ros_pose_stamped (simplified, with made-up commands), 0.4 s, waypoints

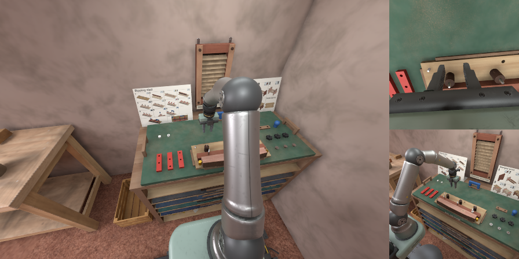R 584 -57 148, 0 0 -100, -1 -100 0, 36. Base. Camera 13 135 718, 71 -14 -69, -19 -98 0
pose: {position: {x: 0.5837, y: -0.0571, z: 0.1475}, orientation: {x: 1.000, y: -0.004, z: 0.000, w: 0.002}}
gripper: {position: 0.0358}
base: {forward: 0.0000, left: 0.0000, turn_left: 0.000}

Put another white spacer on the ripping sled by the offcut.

pose: {position: {x: 0.6455, y: 0.0743, z: 0.1453}, orientation: {x: 1.000, y: -0.003, z: 0.001, w: 0.001}}
base: {forward: 0.0000, left: -0.0001, turn_left: 0.000}
